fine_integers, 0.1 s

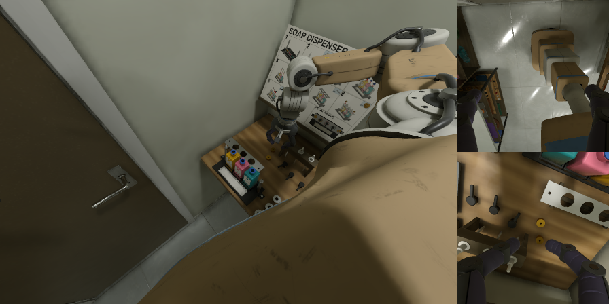R 257 -472 1045, 2 -10 -99, 95 31 -1, 32, tips 0 -25 146, 0 24 147. L 331 229 1367, -18 0 -98, 0 -100 0, 126, tips 0 75 146, 0 -74 147. Base. Head -40 55. Camera 70 -48 1582, 44 -37 -82, -64 -77 0
25699,-47188,104542,17928,24838,-1128,3153,0,-2451,14630,0,2362,14655,33144,22891,136685,-31279,-18,2859,12610,0,7455,14602,0,-7403,14656,0,0,0,-6974,9588

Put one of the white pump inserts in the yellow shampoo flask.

25598,-50981,104369,21463,21793,-1708,3136,0,-2436,14627,0,2353,14650,33129,22890,136694,-31286,-13,2853,12610,0,7455,14602,0,-7403,14656,0,-3,0,-6972,9586
